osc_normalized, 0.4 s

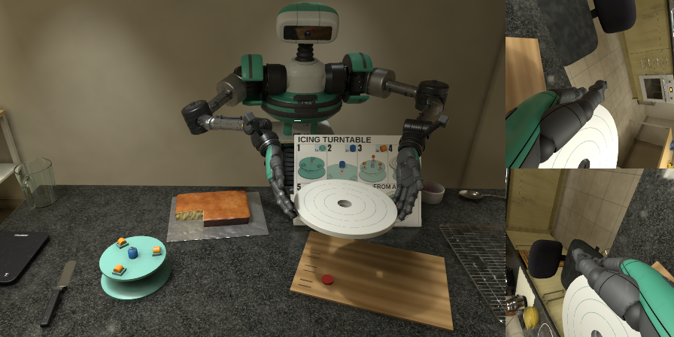R 698 -102 313, 59 81 -4, 56 -44 -71, 26, tips 69 87 87, 31 123 116, 5 134 119, -21 127 113, -45 106 98. L 707 95 309, 47 -88 -3, -62 -35 70, 28, tips 68 -87 86, 31 -126 113, 6 -134 119, -21 -127 113, -45 -106 98. Base. Camera 1498 -265 787, -88 4 -48, 5 100 0

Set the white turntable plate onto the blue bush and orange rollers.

[0.000, 0.000, 0.000, 0.000, 0.000, 0.000, 0.45, 0.000, 0.000, 0.000, 0.000, -0.001, -0.005, 0.000, 0.000, 0.000, 0.000, 0.000, 0.000, 0.003, 0.006, 0.000, 0.000, 0.000, 0.000, 0.000, 0.000, 0.000, 0.43, 0.000, 0.000, 0.000, 0.000, 0.000, 0.000, 0.000, 0.000, 0.000, 0.000, 0.000, 0.000, 0.000, 0.000, 0.000, -0.006, -0.107, 0.000]
